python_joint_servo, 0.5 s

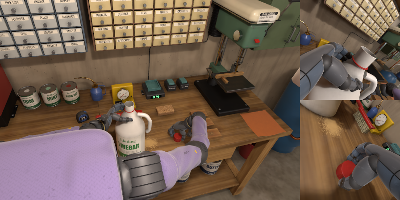R joints 32 50 -19 42 88 -66 -77, 451 -568 27, -5 -4 -100, 77 64 -6, 49, tips 17 8 106, 26 73 107, 7 73 107. L joints 62 -9 -86 81 -7 -39 150, 431 -288 284, 1 -96 -26, -100 0 -1, 61, tips 18 -3 106, 26 -80 106, 7 -80 106. Torso joints 505. Camera -219 -194 918, 73 -22 -64, -26 -97 4
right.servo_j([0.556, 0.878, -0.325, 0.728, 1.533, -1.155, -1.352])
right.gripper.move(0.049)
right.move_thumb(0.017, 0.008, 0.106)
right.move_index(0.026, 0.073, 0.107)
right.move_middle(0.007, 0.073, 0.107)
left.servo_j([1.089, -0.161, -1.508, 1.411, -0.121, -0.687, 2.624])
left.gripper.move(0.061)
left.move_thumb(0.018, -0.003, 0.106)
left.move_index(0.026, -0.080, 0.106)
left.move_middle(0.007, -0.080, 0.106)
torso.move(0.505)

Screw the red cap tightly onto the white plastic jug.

right.servo_j([0.560, 0.868, -0.327, 0.709, 1.527, -1.144, -1.367])
right.gripper.move(0.024)
right.move_thumb(0.018, 0.029, 0.103)
right.move_index(0.026, 0.055, 0.104)
right.move_middle(0.007, 0.061, 0.106)
left.servo_j([1.089, -0.162, -1.509, 1.409, -0.113, -0.686, 2.625])
left.gripper.move(0.046)
left.move_thumb(0.018, -0.030, 0.103)
left.move_index(0.026, -0.060, 0.105)
left.move_middle(0.007, -0.069, 0.106)
